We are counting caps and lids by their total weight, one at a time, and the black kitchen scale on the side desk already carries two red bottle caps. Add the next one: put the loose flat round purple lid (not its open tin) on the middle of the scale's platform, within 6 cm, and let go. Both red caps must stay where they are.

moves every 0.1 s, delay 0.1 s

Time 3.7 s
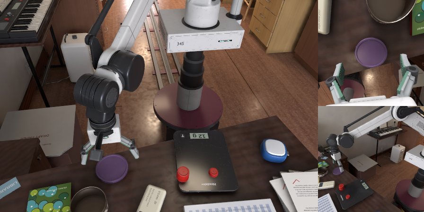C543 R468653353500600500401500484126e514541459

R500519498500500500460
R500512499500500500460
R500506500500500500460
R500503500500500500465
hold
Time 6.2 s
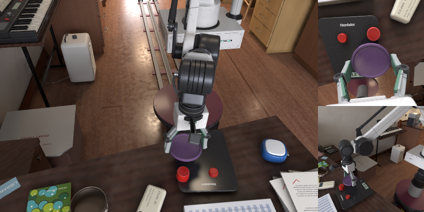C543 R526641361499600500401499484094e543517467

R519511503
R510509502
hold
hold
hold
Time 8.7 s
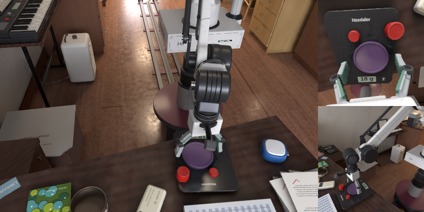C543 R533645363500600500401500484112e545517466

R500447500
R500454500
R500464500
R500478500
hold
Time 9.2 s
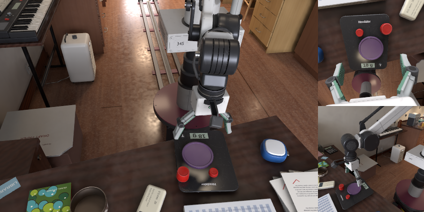C543 R533627363500600500401500484126e546509473

hold
R500499500
hold
hold
hold
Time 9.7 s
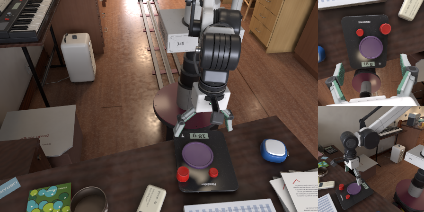C543 R533627363500600500401500484126e546509474

hold
hold
hold
hold
hold
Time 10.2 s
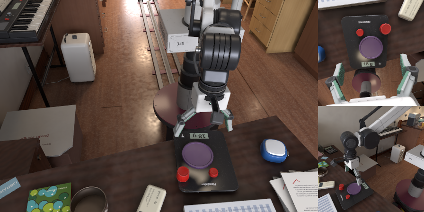C543 R533627363500600500401500484126e546509474

done
